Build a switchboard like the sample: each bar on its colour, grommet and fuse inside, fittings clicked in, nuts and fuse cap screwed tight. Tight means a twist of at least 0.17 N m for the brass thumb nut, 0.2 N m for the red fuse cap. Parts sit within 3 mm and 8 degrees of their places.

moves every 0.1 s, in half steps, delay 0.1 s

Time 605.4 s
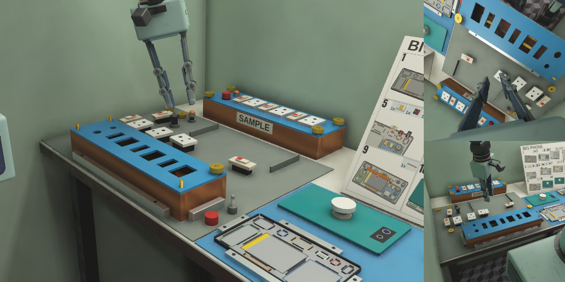C522 R482563476521598498402521501030e441429425

R445498525501488523500e509504501
R455498522502490518500e507504500
R466498517502494514500e506502499
R476498513503496510500e504502501
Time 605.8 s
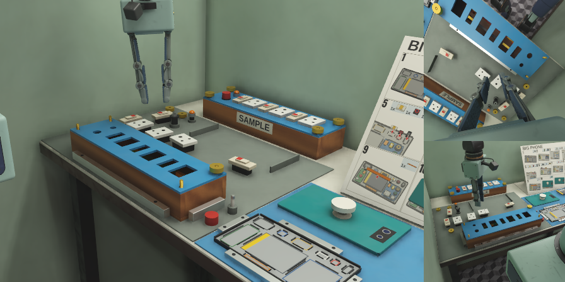C522 R470563481505600499400505492030e443430425

R488498506501498506500e503500500
R496498502500498503500e503500500
hold
hold
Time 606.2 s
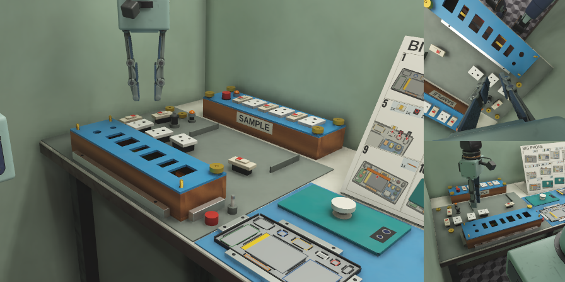C522 R467563483500600500401500490030e443430425

R503496510500492500500
R508494523500482500500
R513500547500462500500
R522510570500444500503
